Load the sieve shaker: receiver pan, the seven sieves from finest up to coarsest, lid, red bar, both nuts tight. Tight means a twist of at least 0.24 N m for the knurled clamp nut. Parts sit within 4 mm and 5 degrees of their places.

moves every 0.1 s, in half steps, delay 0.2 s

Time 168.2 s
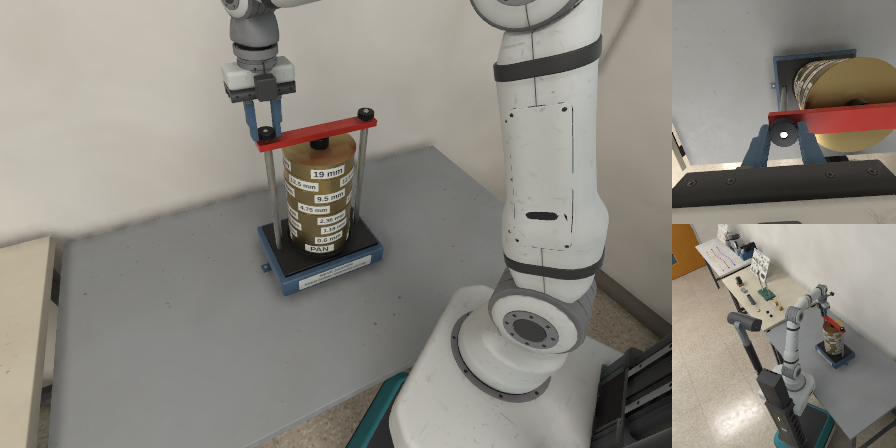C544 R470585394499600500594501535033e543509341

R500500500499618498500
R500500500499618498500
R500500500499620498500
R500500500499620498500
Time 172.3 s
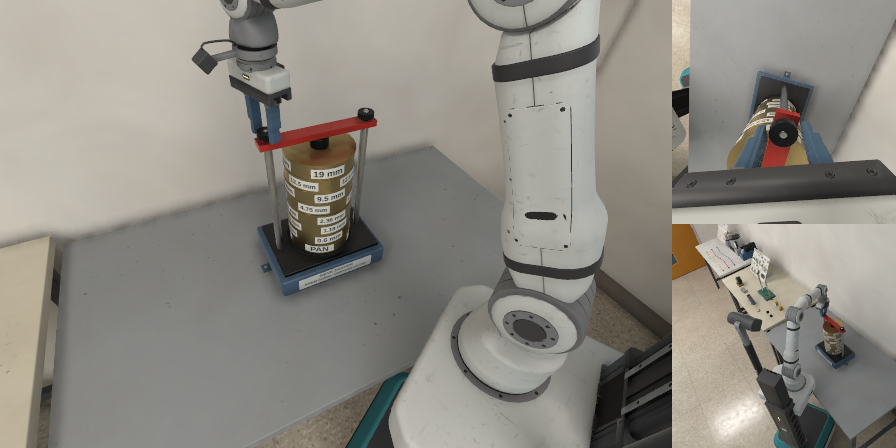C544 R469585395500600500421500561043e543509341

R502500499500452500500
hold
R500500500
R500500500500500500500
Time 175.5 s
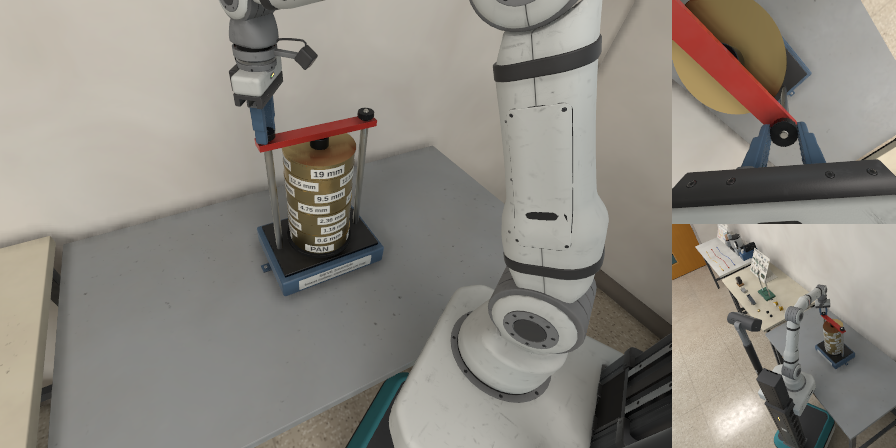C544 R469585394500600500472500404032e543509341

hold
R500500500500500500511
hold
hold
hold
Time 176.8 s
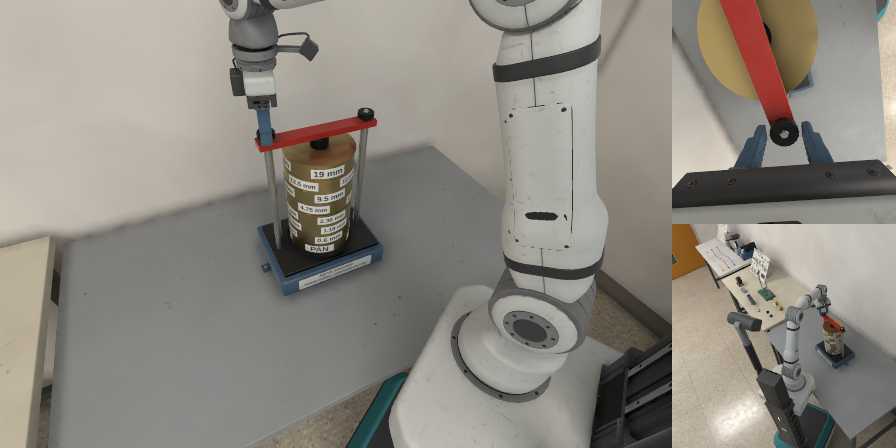C544 R469585395500600501544501410043e543509341

R500500500498382501500
R500500500498382501500
R501500502500382500500
R500500500500382500500
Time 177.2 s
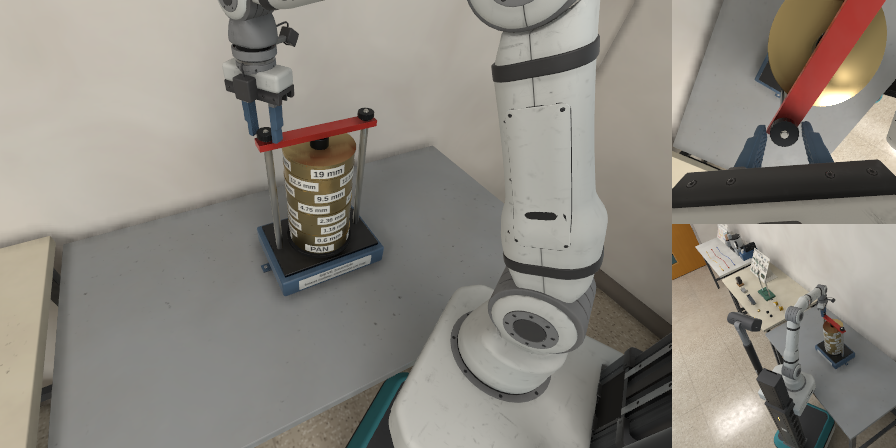C544 R469585394500600500596500473043e543509341

R502500499500382500500
R502498499500380500500
R500498500500380500500
R500500500500382500500
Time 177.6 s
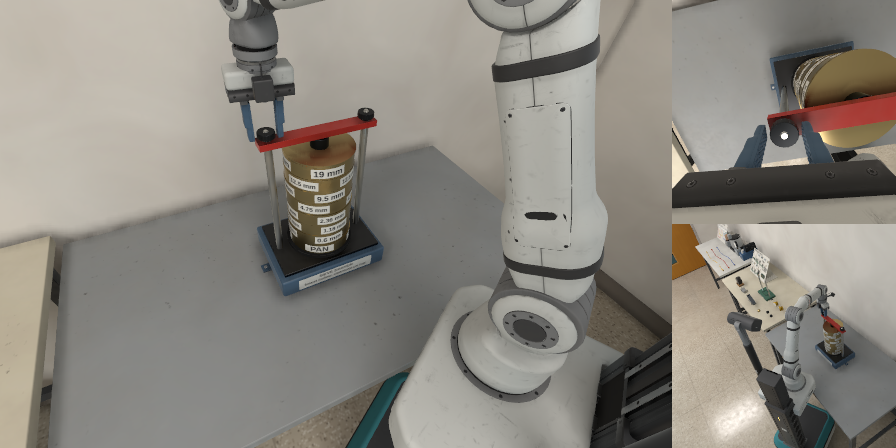C544 R469585395500600500589500545043e543509341

R500500500500382500500
R500500500500382500500
R500500500500382500500
R500500500500382500500
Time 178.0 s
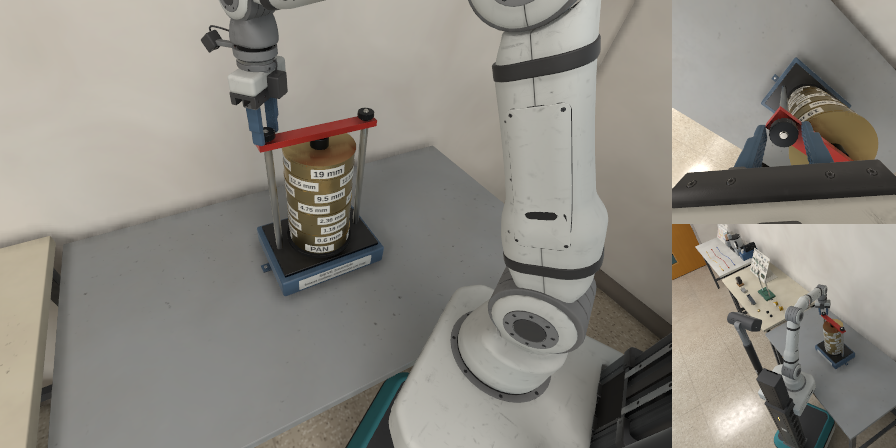C544 R470585395500600500524500597043e543509341

R500500500500382500500
R500498500500382500500
R500500500500382500500
R500500500500382500500
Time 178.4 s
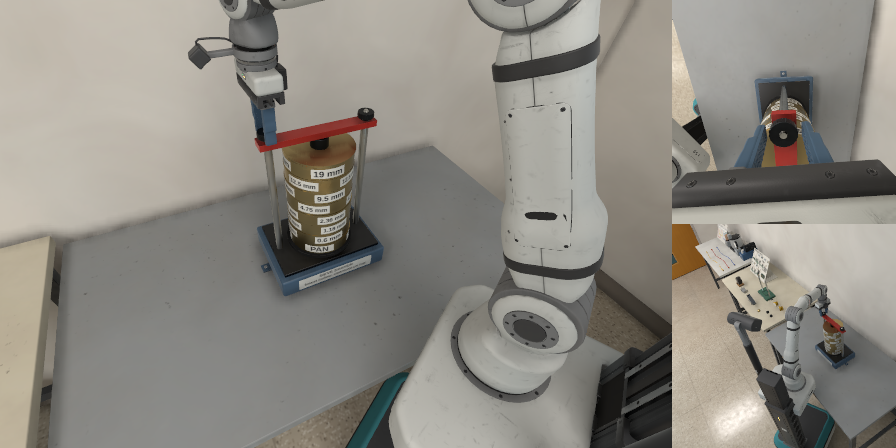C544 R469585395500600500435500576043e543509341

R502500499500390500475
R500498500500428500500
hold
R500500500
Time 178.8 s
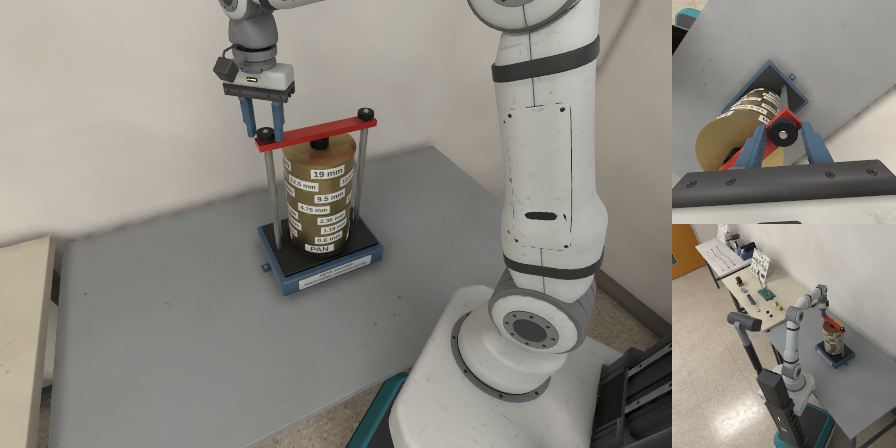C544 R469585395500600500401500513043e543509341

hold
hold
R500500500500508500500
R500500500500548500500
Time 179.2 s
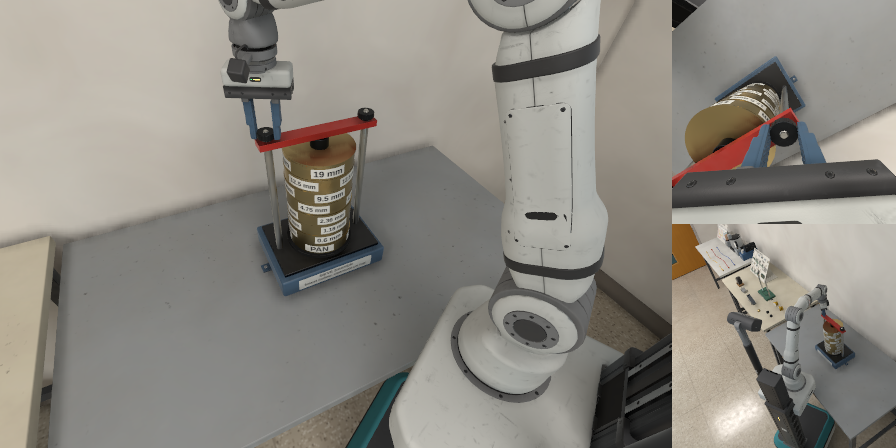C544 R470585394500600500400500501032e543509341

R500500500500590500500
R500500500500614500500
R500500500500618500500
R500500500500618500500
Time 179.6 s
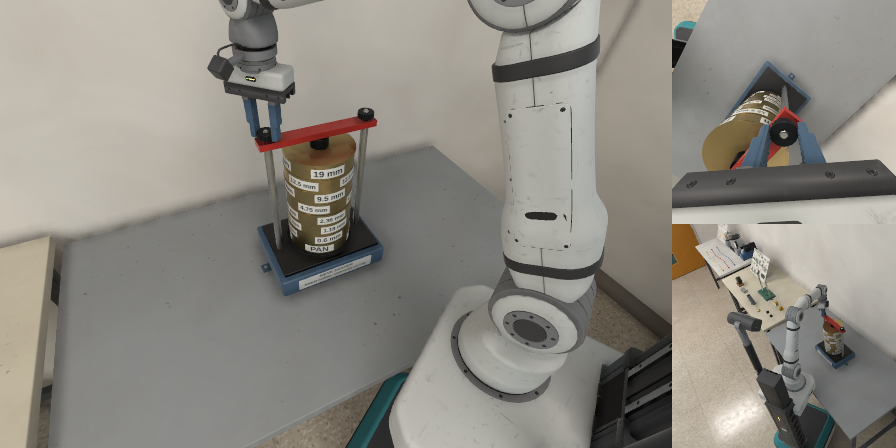C544 R470585394500600500409500542032e543509341

R500500500500618500500
R500500500500618500500
R500500500502618499500
R500500500502618499500
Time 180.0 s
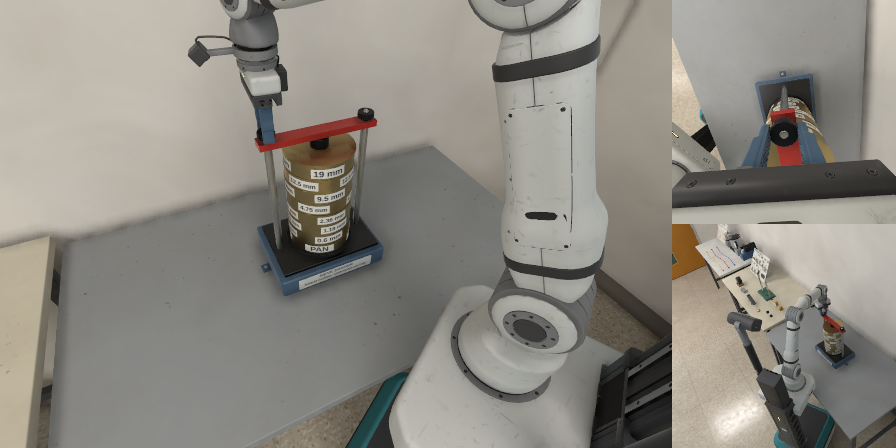C544 R470585394500600500472500596032e543509341

R500500500502618499500
R500500500502618499500
R500500500502618499500
R500500500502620499500
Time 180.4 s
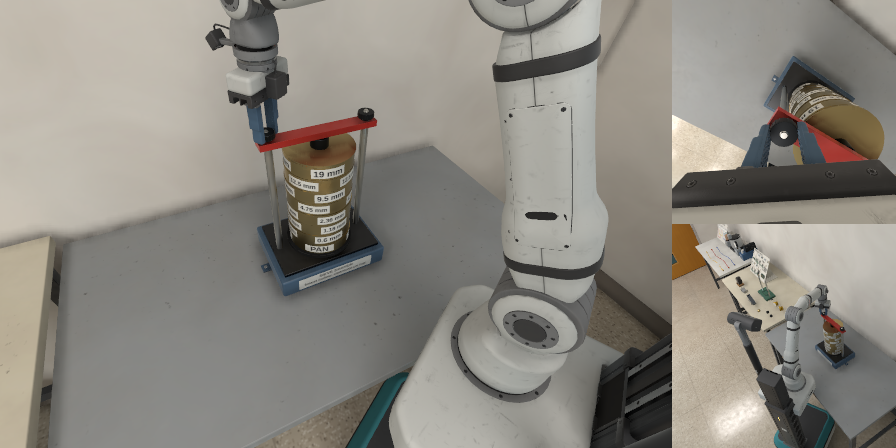C544 R470585394500600500553501585032e543509341

R500500500502620499500
R500500500500618497500
R500500500500618497500
R500500500500618497500
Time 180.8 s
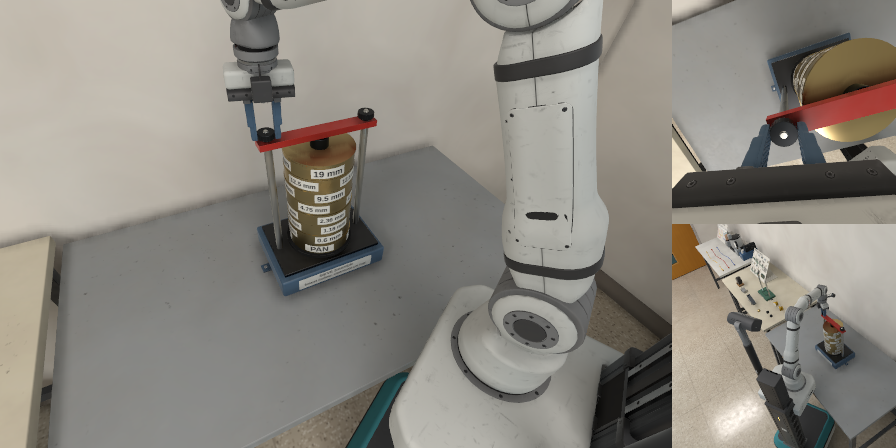C544 R469585394499600500599501515032e543509341

R500500500499618498500
R500500500499618498500
R500500500499618498500
R500500500499618498500
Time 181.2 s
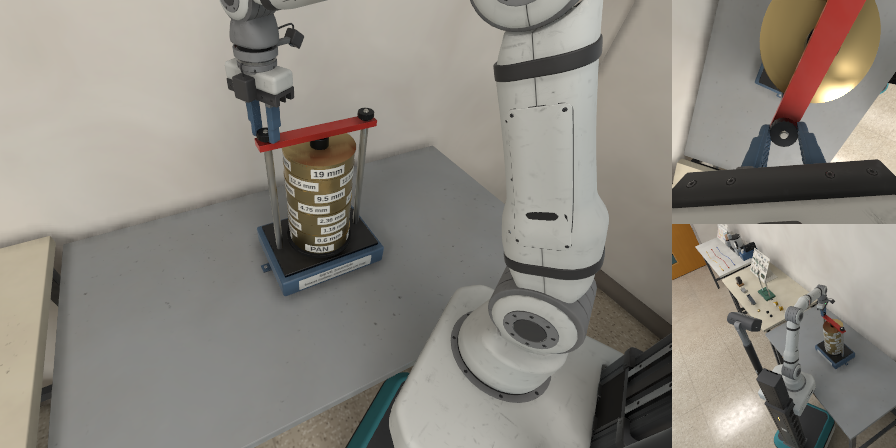C544 R469585394499600500577501436032e543509341

R500500500499620498500
R500500500500620500500
R500500500500610500500
R500500500500570500500
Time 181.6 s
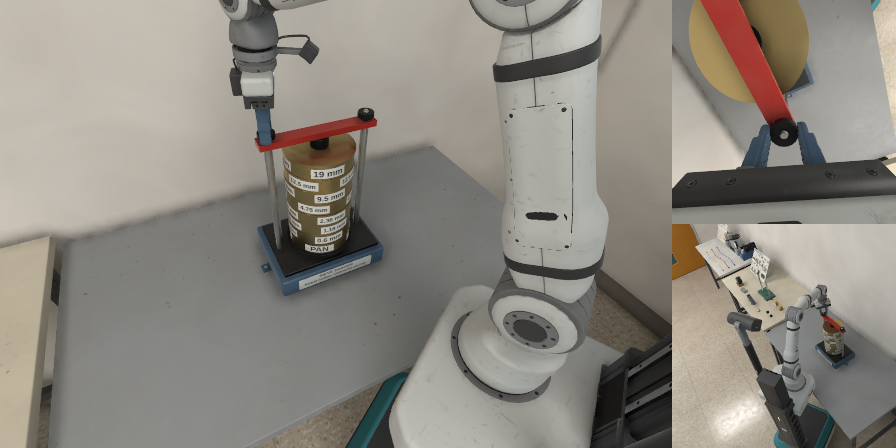C544 R469586394500600501502501400032e543509341

R500500500500528500500
hold
hold
R500500500498500501511
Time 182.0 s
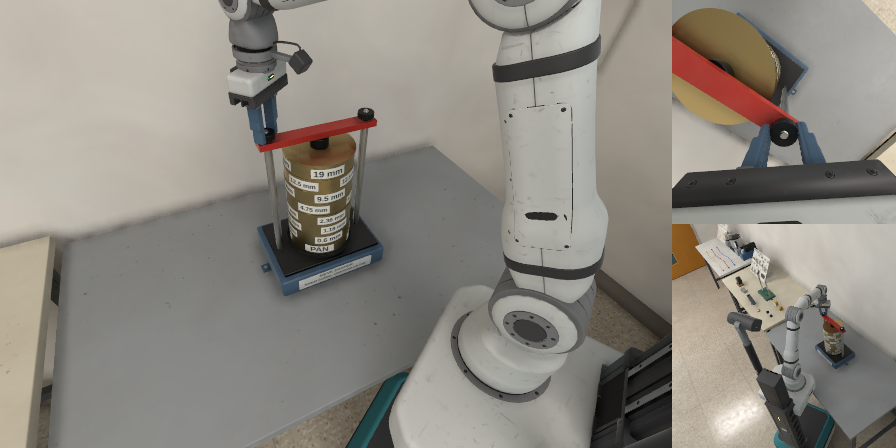C544 R469586394500600501461501408032e543509341

hold
hold
hold
R500500500500500500500
hold
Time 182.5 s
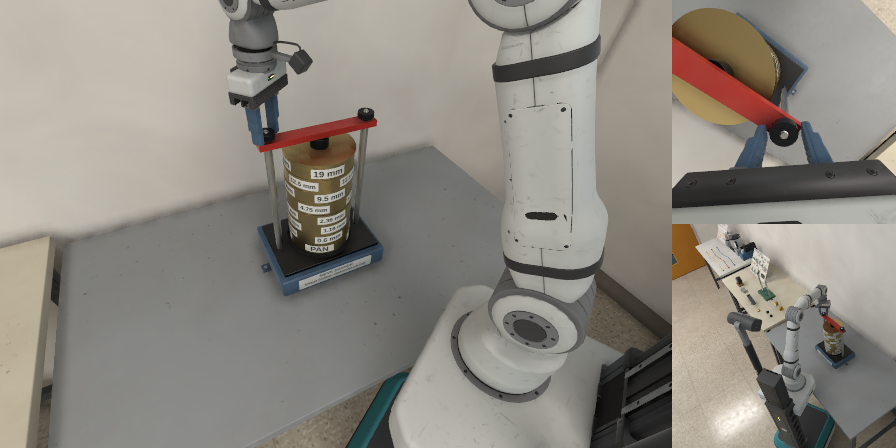C544 R469586395500600500461500408043e543509341

R500500500500492500500
R500500500500452500500
R500498500500408500500
R500498500500384500500
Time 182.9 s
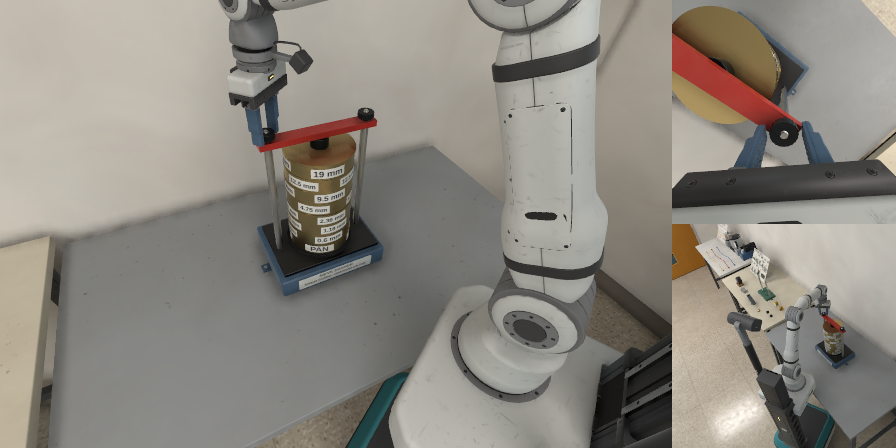C544 R469586395500600500466500406043e543509341

R500500500500378500500
R500500500500378500500
R500500500500378500500
R502498499498378501500
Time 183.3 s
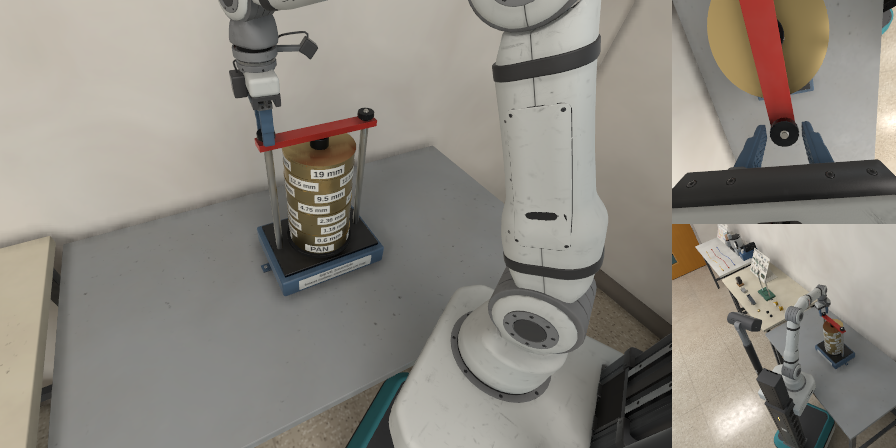C544 R469586395500600501555501416043e543509341

R502500499499378498500
R500500500499378498500
R500500500500378500500
R500500500498380501500
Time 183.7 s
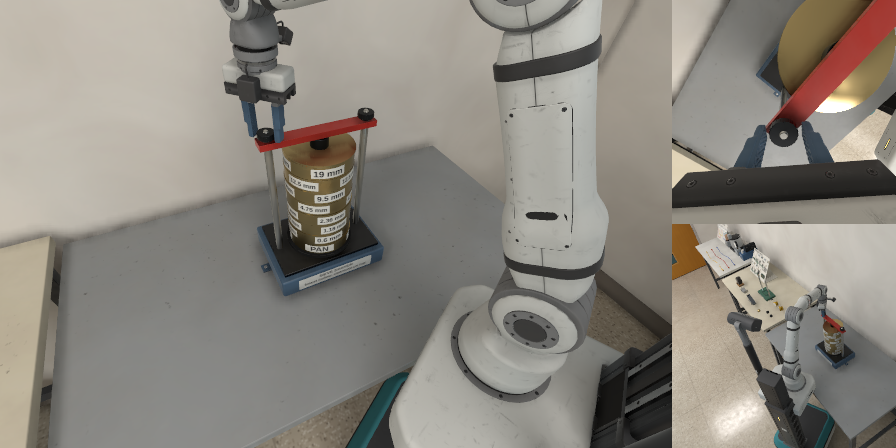C544 R470586394500600500598500478043e543509341

R502498499500380500500
R500500500500378500500
R500500500500378500500
R501500502500378500500
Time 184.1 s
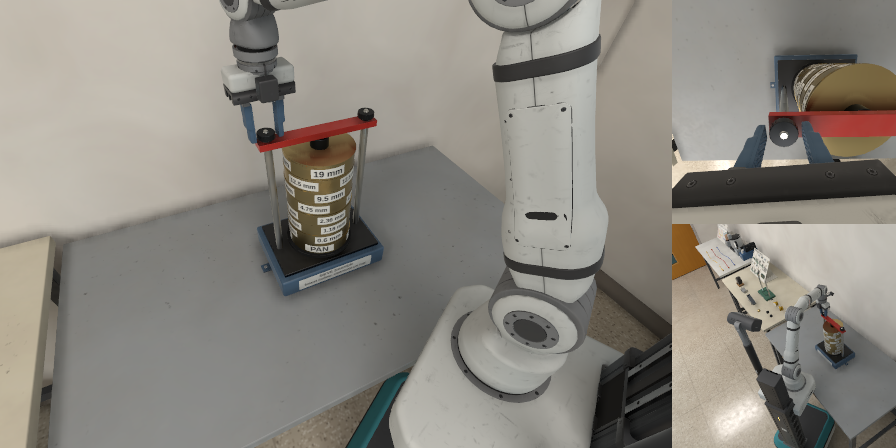C544 R469586394500600500580500560043e543509341

R500500500500378500500
R500500500500378500500
R500498500500378500500
R500498500500380500500
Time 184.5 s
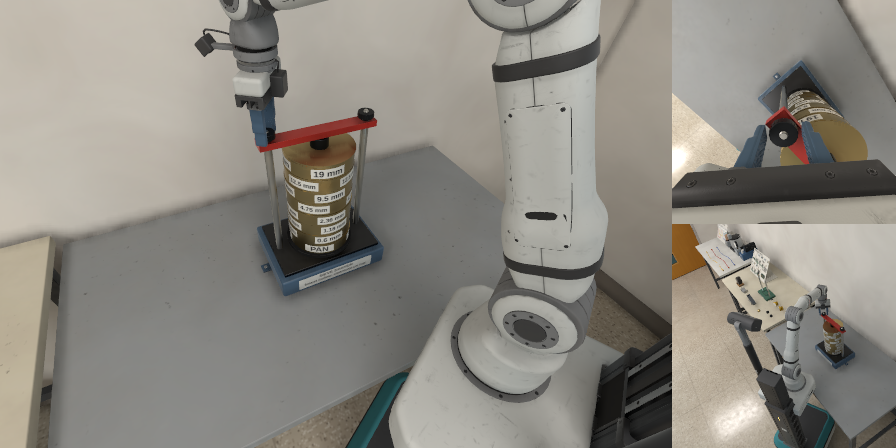C544 R469586395500600500493500600043e543509341

R500500500500380500500
R500500500500378500500
R500500500500386500475
R500500500500426500500
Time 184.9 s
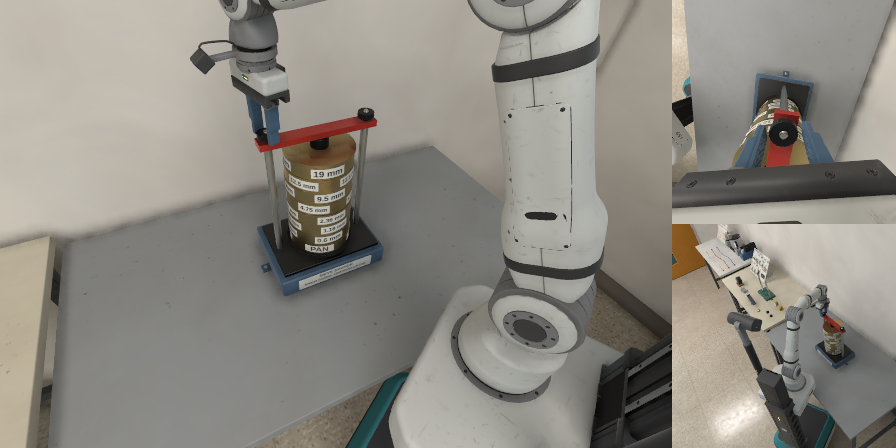C544 R469586395500600500419500559043e542509341

hold
hold
hold
hold
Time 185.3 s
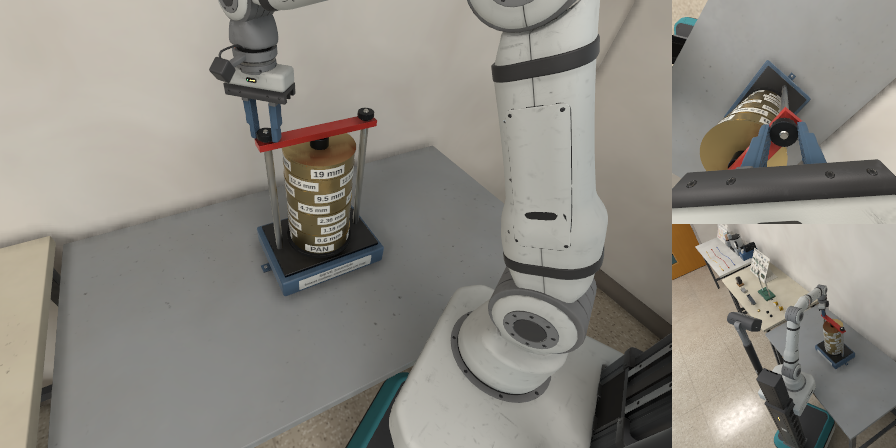C544 R470586395500600500405500530032e542509341

R500498500500508500500
R500498500500546500500
R500498500500586500500
R500500500500608500500
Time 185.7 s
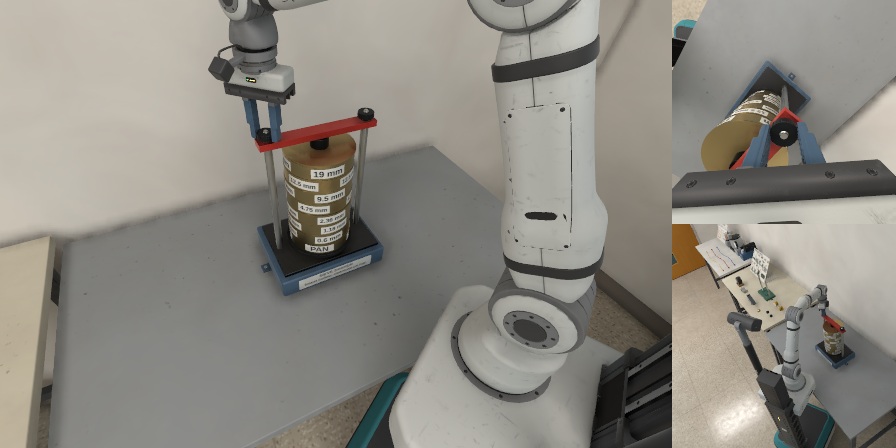C544 R470586395500600500406500535032e542509341

R500500500500612500500
R500500500500612500500
R500500500500612500500
R500500500500612500500
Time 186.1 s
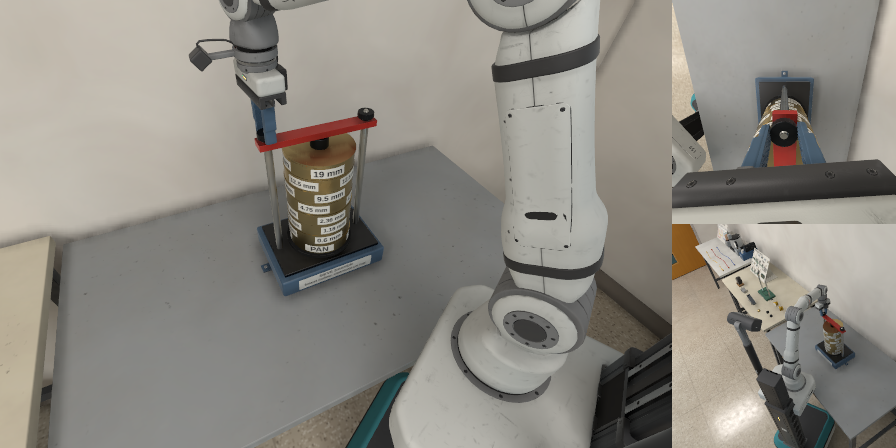C544 R470586394500600500466500594032e543509341

R500500500502614499500
R500500500502614499500
R500500500502612499500
R500500500502612499500
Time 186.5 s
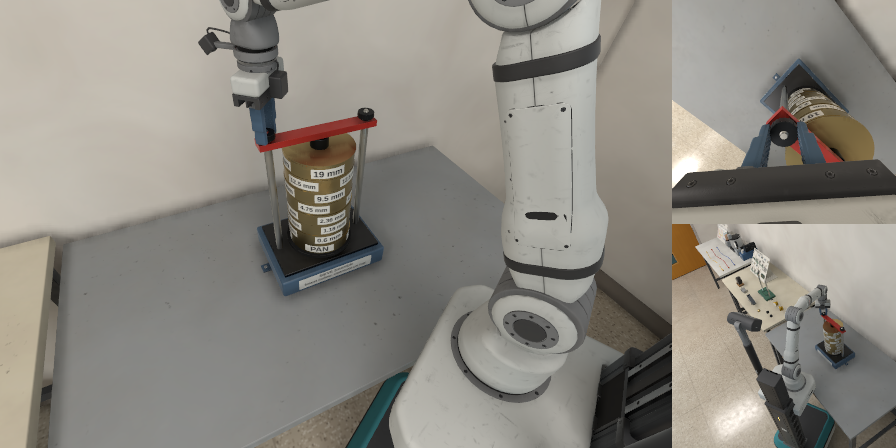C544 R470586394500600500535501594032e543509341

R500500500502614499500
R500500500502614499500
R500500500500612497500
R500500500500612497500
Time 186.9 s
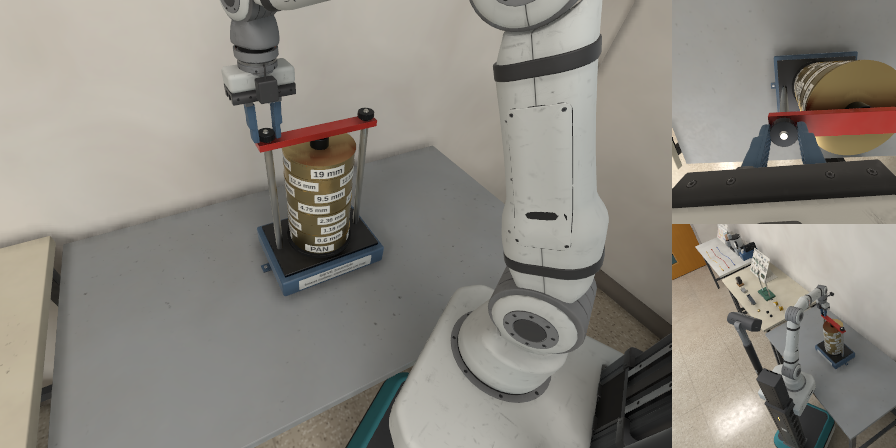C544 R470586394499600500596501529032e543509341

R500500500500612497500
R500500500499612498500
R500500500499614498500
R500500500499614498500
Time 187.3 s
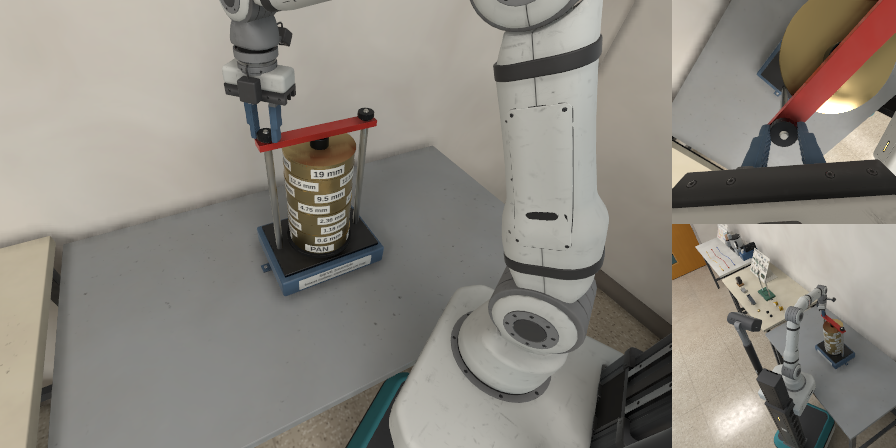C544 R469586394499600500587501451032e543509341

R500500500499610498500
R500500500499594498500
R500500500499576498500
R500500500499560498500
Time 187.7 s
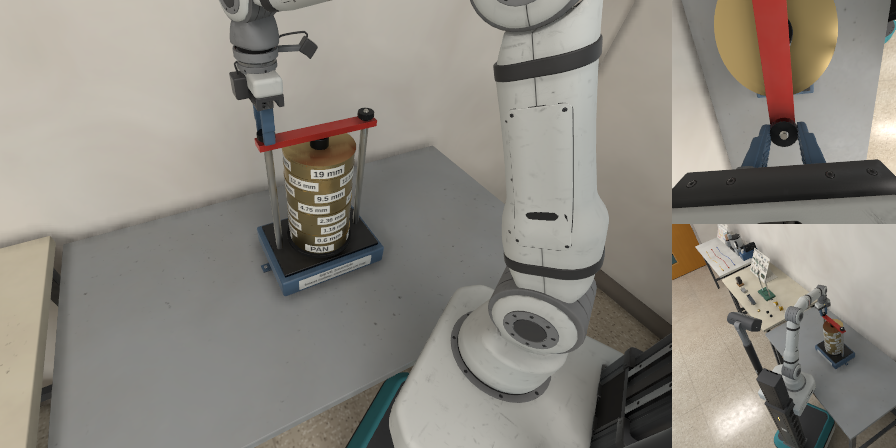C544 R469586394499600501536501407032e543509341

R500500500499546498500
R500500500499526498500
hold
R500500500498506501500
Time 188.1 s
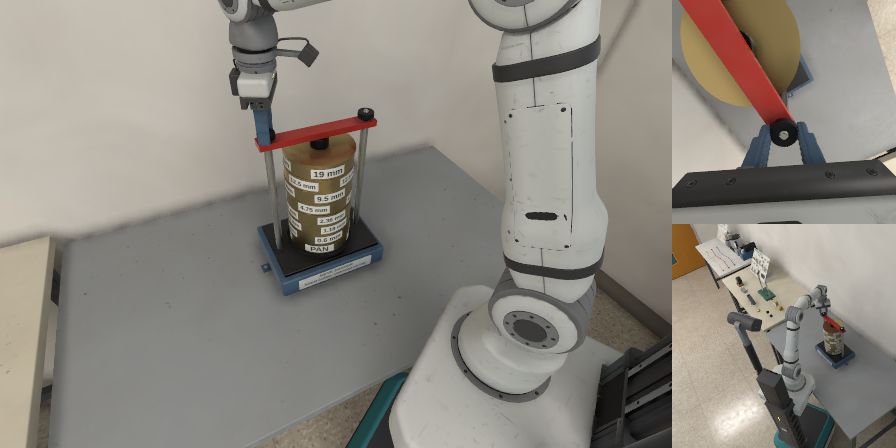C544 R469586394500600501500501400032e543509341

hold
hold
R500500500500504500522
hold
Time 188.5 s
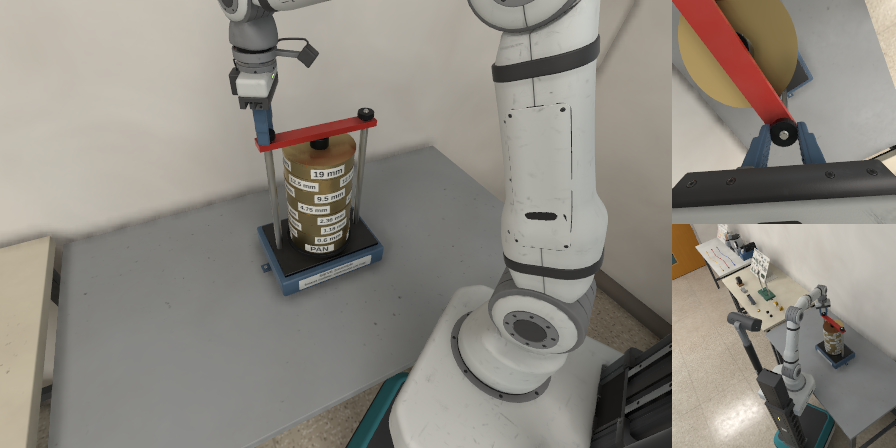C544 R469586394500600500498500400032e542509341

hold
hold
hold
hold
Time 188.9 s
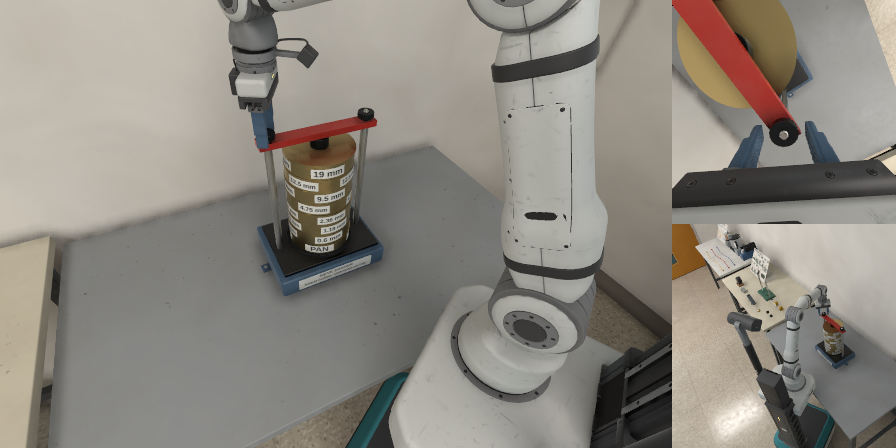C544 R469586394500600500497500400054e542509341

R500494500
R502474499
R506454495
R531444478
R557446459
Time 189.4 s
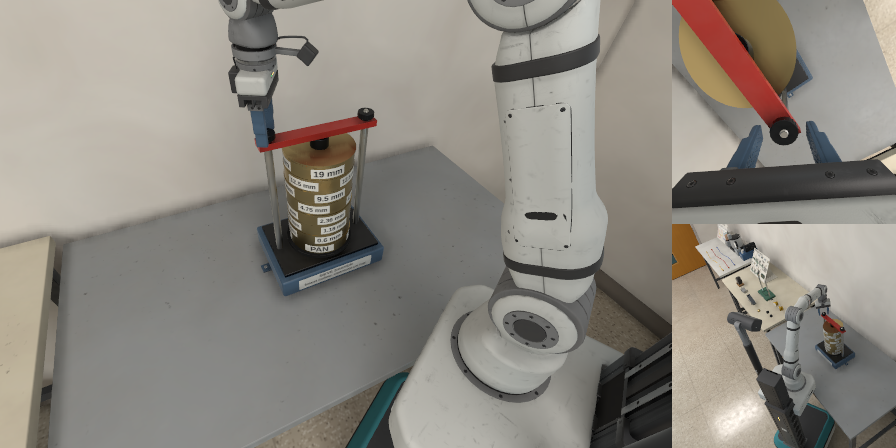C544 R469584395500600500497500400054e543509341

R577456443
R585466437
R585472440
R579474445
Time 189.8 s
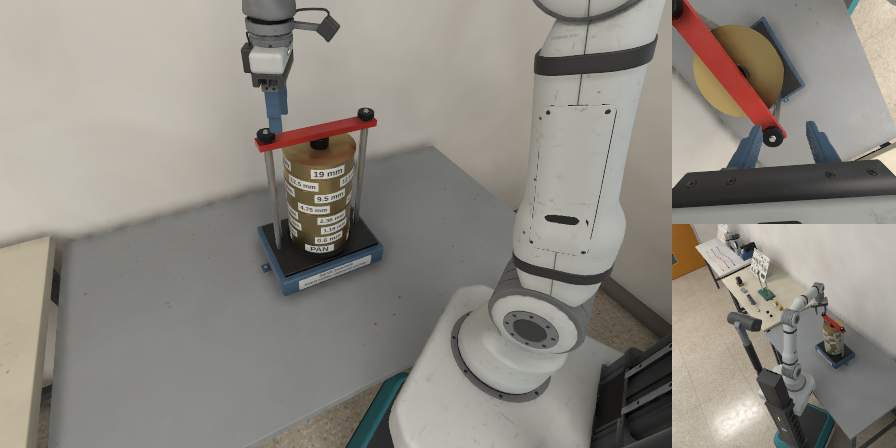C544 R482573385500600501497501400054e558503330

R560482456
R540488470
R519494485
hold
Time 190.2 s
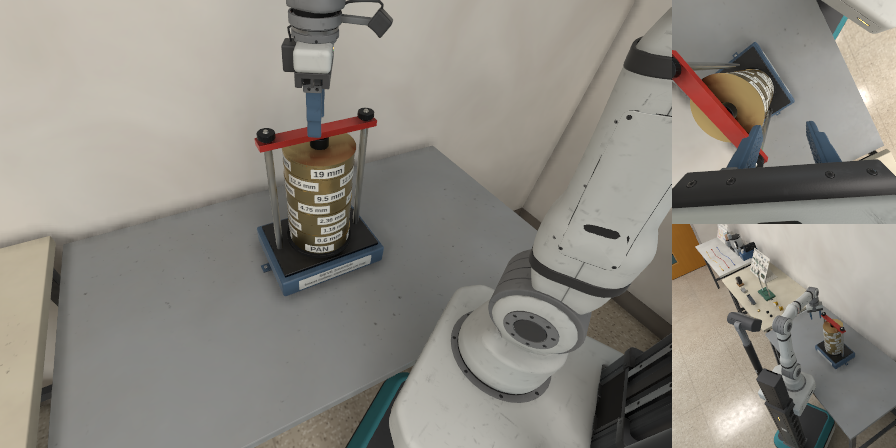C544 R495569376500600501497501400054e569501321

hold
hold
hold
hold
